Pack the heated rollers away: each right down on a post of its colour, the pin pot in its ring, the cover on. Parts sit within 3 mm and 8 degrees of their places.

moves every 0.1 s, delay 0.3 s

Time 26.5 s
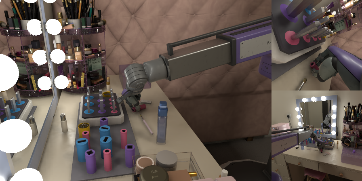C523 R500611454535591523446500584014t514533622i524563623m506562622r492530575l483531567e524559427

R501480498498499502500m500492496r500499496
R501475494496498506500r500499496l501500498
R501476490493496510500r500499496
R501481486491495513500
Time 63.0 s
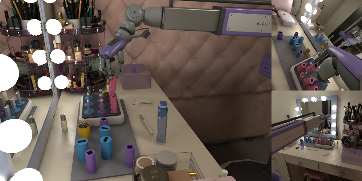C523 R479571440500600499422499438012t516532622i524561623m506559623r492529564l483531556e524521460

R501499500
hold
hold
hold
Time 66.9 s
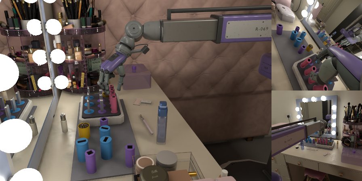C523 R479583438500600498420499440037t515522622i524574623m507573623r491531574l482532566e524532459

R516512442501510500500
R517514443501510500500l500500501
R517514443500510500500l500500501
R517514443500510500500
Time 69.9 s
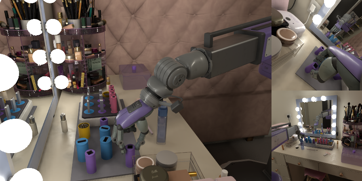C523 R496599373500600500403500476023t515528622i523568623m507565623r492531578l482532570e544546396

R501498501t501510497i500498499m500494498r500500499l501500500
R500496501t502517495i499496499m499491497r500499496l501499496
R499489504t501512497i500498499m500494498l502499496
R496482510500499500500t501512497i499495499m500493498r500499496l502499496
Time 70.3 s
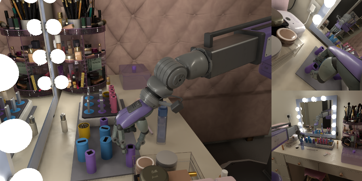C523 R496599373500600500403500476023t515527622i524565623m506565623r492531578l482532570e544546396

R491475522500498500500t500513496i499493498m500492497r500499496l502500496
R485473533499497500500t501514495m499491496r500499496l501499496
R481473542499497500500r500499496l501499496
R479475548500496500500t501515495r500499496l500499496
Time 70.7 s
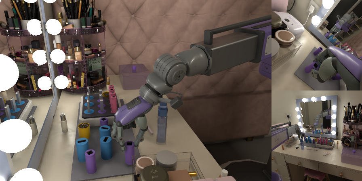C523 R496596374500600500403500475020t516530622i524566623m507564623r492530574l483531566e544543397

R478477550500496500500t501517494i499492498m500490496r500499496
R477478552500496501500t501519493i499491498r500499496l500500498
R477479551500496501500t501520493i499490498m500489496r500500496l500501498
R477480551500496500500
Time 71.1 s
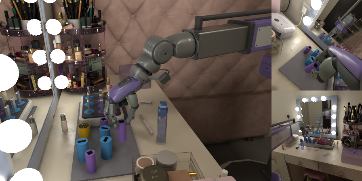C523 R489586389500600500404500471019t515530622i523566622m506563623r492529570l484530560e538535410

R477479551500496500500r500500497
R478480550500496500500r500500497
R479483548501496500500
R481487544501497500500
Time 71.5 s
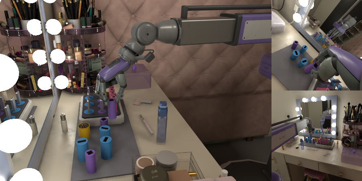C523 R480578408500600500406500466019t515530622i524565623m506564623r492528566l483531557e529528428

R485494534500498500500
R490500523
R496502511500499501500
R499501505
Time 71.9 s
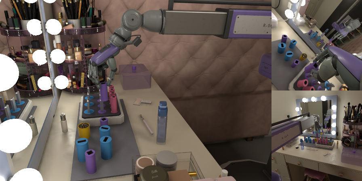C523 R471572428500600500408500461019t515530622i524565623m506564623r492528564l483531557e519522447

hold
hold
hold
hold
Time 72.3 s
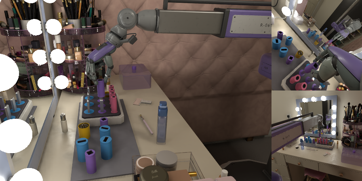C523 R469573432500600500409500459019t515530622i524565623m506564623r492528564l483531557e518523449

R501499500
R502499500
Rt503520492m499488495
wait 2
R501503501501501501500
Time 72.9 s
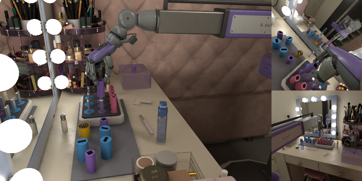C523 R469573432500600500409500459019t515530622i524565623m506564623r492528564l483531557e518523449

R501508502502501502500
R501511501
R501513501501500501500
R501519501
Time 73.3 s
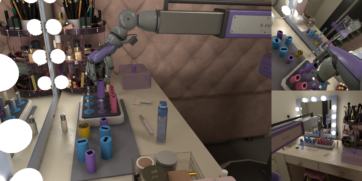C523 R469574433499600501408499460019t516531621i524565623m506563623r492528564l483531557e518524449

R501525501t502519493
R501525501
R501521501
R501514501
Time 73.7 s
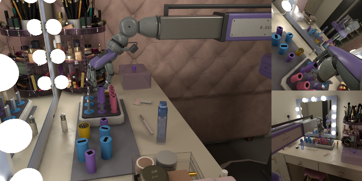C523 R469580433498600502408499460019t516531621i524565623m506563623r492528564l483531557e519529449

R501508501
hold
hold
hold
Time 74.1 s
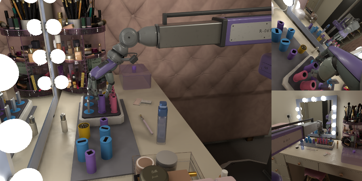C523 R469588433498600502408499460019t516531622i524566623m506563623r492528564l483531557e519536449

R501500501t501514496i498492498m500491497
Rt500505499i499497500m500497499r500500499
R501500501t500499500i500501500m500501500r500500501
Rr499500500
Ri500501500r500500499
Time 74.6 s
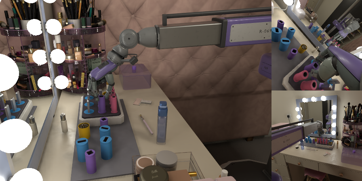C523 R469589433498600502408499460020t516530622i523566623m506564623r492528564l483531557e519537449

Rt500499500m500501500r500500499
R501498500t500497500i500503500m500503500
R501496500t500493500i500507500m500509500r500500503l500500503
R501488499l500500505
R501481495i500503500m500504500r499502508l499501510
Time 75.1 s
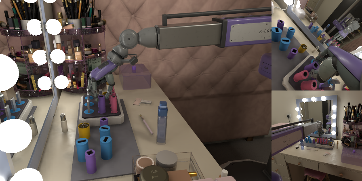C523 R469589433498600502408499460024t516528622i524568623m506566623r492528565l483531557e519537449

R501477482500499500500i500499500r499502507l500500506
R502479468r499501505
R502488454499498500500i500499500r500501503l500501502
R502498447499498500500r500501503l500501502
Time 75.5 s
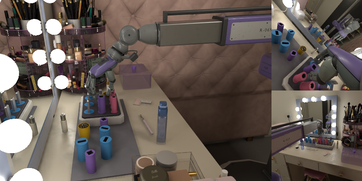C523 R469584431498600502408499460037t515522622i524574623m506574623r492529572l482531564e519534448

R502508444499497500500l500501502
R502512444499497499500r500501502l500501504
R502514444499497499500
R502514445
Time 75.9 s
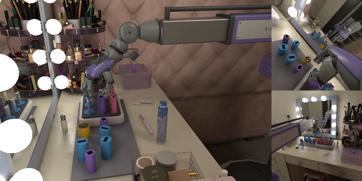C523 R469581414498600502409499458036t516522622i524573623m506573623r492531576l482532567e519530435

R503514444499498500500t499500500
R502513445499497500500
R502513447
R502512453499498499500
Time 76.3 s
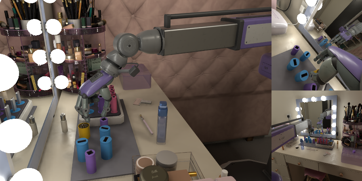C523 R469587392499600501411500455036t516522622i524573623m506573623r492532578l482533570e517535417

R502509464
R502505475499499500500
R501501488
R501499496
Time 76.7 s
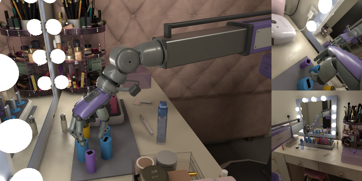C523 R470593372500600501412501452036t515522622i524573623m506573623r492532578l482533570e516540400

hold
hold
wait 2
R500498502
hold
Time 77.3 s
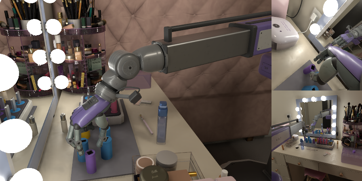C523 R470594367500600500412500452036t515522622i524573623m506573623r492532578l482533570e516541394

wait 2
R501507501t500501501i500496500m500497500
R501514501t500505501i500493500m500494500
R501516501t500505500i500493500m500494500
R501511501t500506499i500492499m500494499
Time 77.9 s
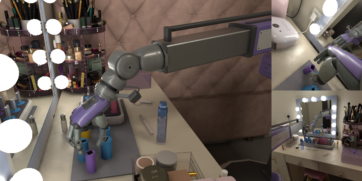C523 R470594367500600500412500452036t515522622i524573623m506573623r492532578l482533570e515541394

Rt500506500i500493499m500494500
Rt500505500i500496500m500495500
Rt500499500i499500500m500498500
Rt501508497i499496499m500497498r500499498
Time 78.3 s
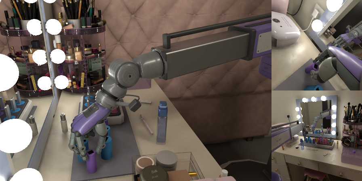C523 R470599367500600500412500452023t515527622i524564623m506566623r492532578l482533570e515546394

Rt502517494i498492498m500493496r500499496l501499497
Ri499492498
R501498501t501515495r500499496l502499496
R501494501r500499496l502500496
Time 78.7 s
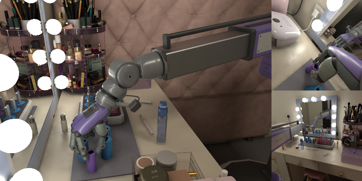C523 R470599367500600500412500452020t515528622i524564623m506564623r492531578l482532570e515546394

R501486502r500499496l501500496
R500476504r500499496l501499496
R500463511500501500500r500499496l500499496
R500454519500503500500r500499496l500500496
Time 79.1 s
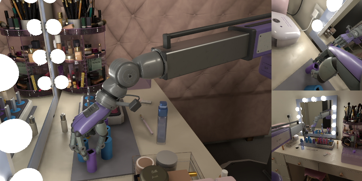C523 R470598367500600500412500452019t515529622i524563623m506564622r492530573l483531564e515546394

R499453533500505500500r500499496
R499461545500507500500t502515495i498492498r500499496l501500498
R498473556500509500500t502517494i498491498m500492497r500500496l501500498
R498482560500511500500t503519493i498489497m500490496
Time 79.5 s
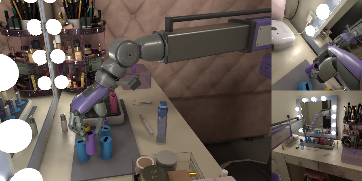C523 R470584372500600500411500454019t515529622i524563623m506564622r492529568l483531559e516535397

R497489562500511500500t503520493
R497491563500511500500m499490496r500501497
R498492564500511500500
R498492564500510500500
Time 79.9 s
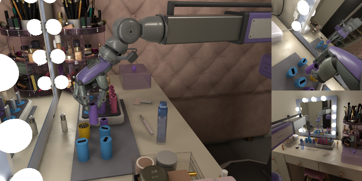C523 R469575393500600500406500465019t515529622i523563623m507564622r492528565l484531556e518525412

R498492563501510500500
R498492563501511500500
R498495560501511500500
R498498556500510500500
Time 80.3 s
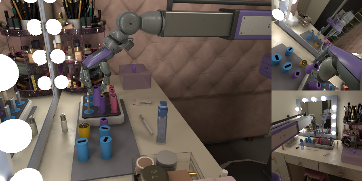C523 R468572417500600499402500479019t515529622i523563623m506563622r492529564l484531556e519523430

R499503543500507500500
R500506528500504500500
R500505514501502500500
hold
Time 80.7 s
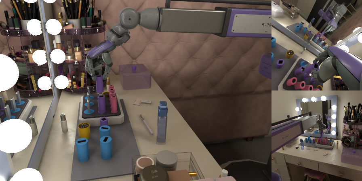C523 R467571441500600499400500493019t515529622i523563623m506563622r492529564l484531556e519522449

hold
hold
hold
R501499500
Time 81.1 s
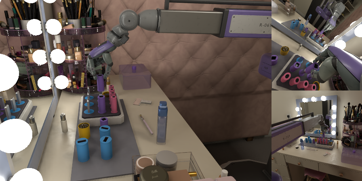C523 R466573444500600500400500495019t515529622i523563623m506563622r492529564l484531556e519523452

R501499499
hold
hold
hold
R501503501499502501500t501520493m500491497l500500501
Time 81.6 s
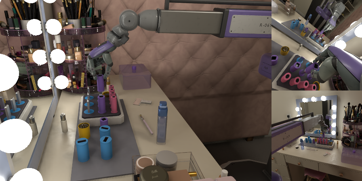C523 R466573444500600500400500495019t515529622i523563623m506563622r492529564l484531556e519523451

R501508501498504501500
R501512501498504501500
R501513501
R501519501
R501524501
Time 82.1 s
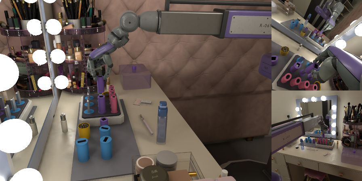C523 R466575444499600499400499498019t514529622i523563623m506564623r492529564l483531556e520526451

R501525501
R501521500
R501515501
R501508501
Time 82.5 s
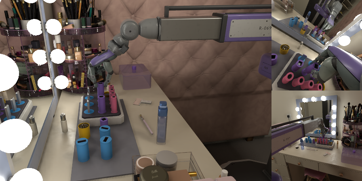C523 R466582444499600498400499499019t514529622i523563623m506564623r492529564l483531556e520531451

R501503501
hold
hold
Rt503519493m499490496
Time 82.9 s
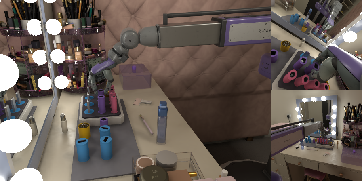C523 R466588444499600498400499499019t514529622i523563623m506564623r492529564l483531556e520537451

hold
Rt501510497i499494499m500495498r500500499
Rt499500500i501500500m501500500r500499500l500499500
R501500501t500499500i500501500m501501500r499500500l500500499
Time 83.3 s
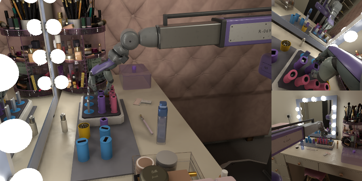C523 R466589444499600498400499499019t514529622i523563623m506564623r492529564l483531556e520537451

Rm500501500r500501500l500501500
Rt500499500i499501500m500501500r500501500l500501500
Rm500501500
Rt500495500i500505500m500505500l500500501
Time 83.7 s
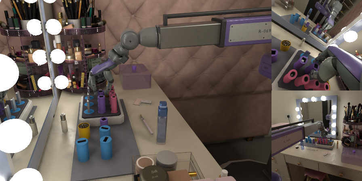C523 R466589444499600498400499499022t515528622i524565623m506565623r492529564l483531556e520537451

R501497501t500494500i500508500m500507500r500499505l500500505
R501492500i500506500r499500505l500500507
R501485499r499500504l500500510
R502481492t501500500r499503506l500500505
R504479483r500502505l501500506
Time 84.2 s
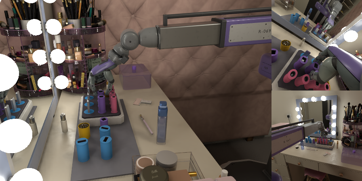C523 R466589444499600498400499499031t514524622i524570623m506570623r492529565l482531557e520538451

R507485471501499500500r500501503l501500504
R510497461r500500502l500501504
R511509454r500500502
R511517452500499499500r500500502
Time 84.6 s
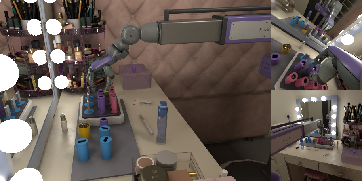C523 R467583441499600498400499499036t515522622i523573623m506573623r492531574l482531566e520532448

R510520455l500501502
R509520460500498500500
R508517467
R506514478500499500500
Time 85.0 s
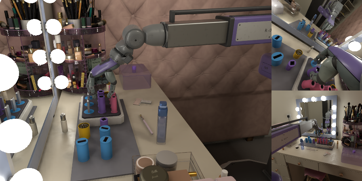C523 R471586422500600500400500498036t515522622i523573623m506573623r492531577l482532569e524536430

R504509488
R502504496
hold
hold
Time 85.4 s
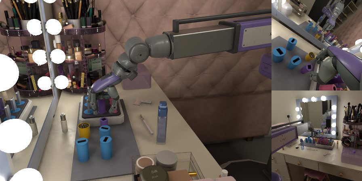C523 R473592411500600500400500496036t515522622i523573623m506573623r492531578l482532570e525540423

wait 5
R500507501t500503500i500495500m500496500
R500514501t500505500i500493500m500494500
R500515501i500493500
R501510501t500504500i500493500m500494500
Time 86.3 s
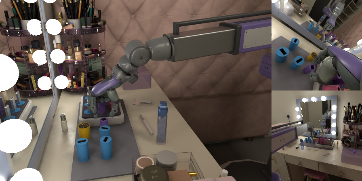C523 R474594410500600500400500496036t515522622i523573623m506573623r492531578l482532570e525541422

R501504501t500504500i500493499m500494500
Rt500499500i500498500m500494500
Rt500501500i500499500m500499500
Rt501509497i499496499m500497498r500500499l501500499
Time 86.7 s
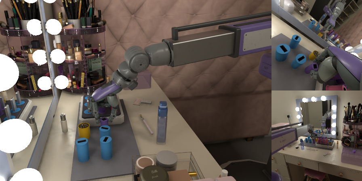C523 R473599410500600500400500496023t515527622i524565623m506565623r492531578l482532570e525546422

Rt502518495i499492498m500494497r500499496l502499496
Rt501516495i499492498m500493497
R501498501i499491498r500499496l502499496
R500495501r500499496l502499496
